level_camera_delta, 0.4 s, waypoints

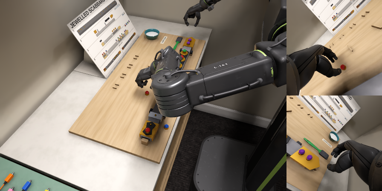R 244 619 1139, 0 100 0, -93 0 36, 28, tips 12 19 104, 20 59 105, 6 60 105, -9 34 55, -18 33 50. L -4 677 722, 0 100 0, 93 0 -36, 28, tips 12 -19 104, 20 -60 105, 5 -59 105, -9 -33 56, -18 -33 50. Base. Camera 744, -2 71 70, 100 3 0

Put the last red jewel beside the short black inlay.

R500500500500500500501t500500500i500500500m500501500r500500500l501500499 L500533499501501500500t500500500m500500500r500500500l500500500 B500500500
